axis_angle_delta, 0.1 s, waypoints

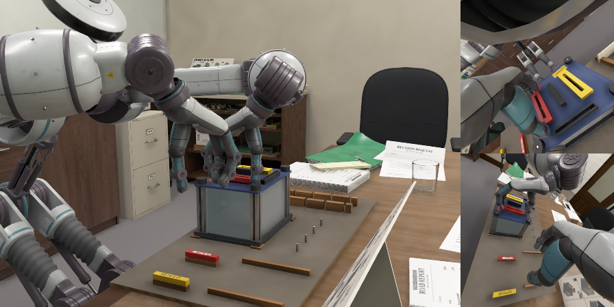R 702 -315 965, -1 -1 -100, 48 88 -2, 62, tips 21 17 153, 33 99 154, 9 99 155. L 656 -75 914, -2 -8 -100, 99 -12 -1, 88, tips 23 -3 153, 34 -113 154, 9 -111 155. Base. Camera 1177 -1154 1223, -43 88 -21, 90 44 -1

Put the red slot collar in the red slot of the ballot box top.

right position: 0.0 0.0 0.0; rotation: -0.05 0.02 1.00 0.5; gripper: 6.2; thumb: 0.0 0.0 0.1; index: 0.0 0.0 0.0; middle: 0.0 -0.1 0.0
left position: 0.1 -0.1 -0.1; rotation: 0.95 -0.32 0.00 1.6; gripper: 7.4; thumb: 0.1 -0.9 0.0; index: 0.0 0.4 0.0; middle: 0.0 0.4 0.0
base: 0.0 0.0 0.0
